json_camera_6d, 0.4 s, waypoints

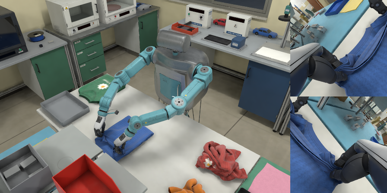R -293 258 1599, 2 83 56, -49 50 -72, 0, tips 15 35 125, 21 49 125, 8 51 127. L -151 336 1485, 0 81 59, 86 -30 41, 0, tips 16 -37 126, 23 -51 126, 6 -51 127. Base. Camera 1204, -4 -80 -60
{"right": {"position": [-0.293, 0.258, 1.599], "rotation": [0.873, 0.262, -0.411, -0.488, 0.498, -0.717], "gripper": 0.000, "thumb": [0.015, 0.035, 0.125], "index": [0.021, 0.049, 0.125], "middle": [0.008, 0.051, 0.127]}, "left": {"position": [-0.151, 0.336, 1.485], "rotation": [-0.507, -0.505, 0.698, 0.862, -0.298, 0.411], "gripper": 0.000, "thumb": [0.016, -0.037, 0.126], "index": [0.023, -0.051, 0.126], "middle": [0.006, -0.051, 0.127]}, "base": [0.000, 0.000, 0.000]}

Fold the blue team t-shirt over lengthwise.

{"right": {"position": [-0.292, 0.257, 1.598], "rotation": [0.873, 0.262, -0.411, -0.487, 0.496, -0.719], "gripper": 0.000, "thumb": [0.018, 0.065, 0.112], "index": [0.019, 0.030, 0.116], "middle": [0.005, 0.039, 0.120]}, "left": {"position": [-0.150, 0.335, 1.485], "rotation": [-0.507, -0.504, 0.699, 0.862, -0.296, 0.412], "gripper": 0.000, "thumb": [0.018, -0.070, 0.111], "index": [0.019, -0.033, 0.117], "middle": [0.005, -0.040, 0.121]}, "base": [-0.002, 0.000, 0.000]}
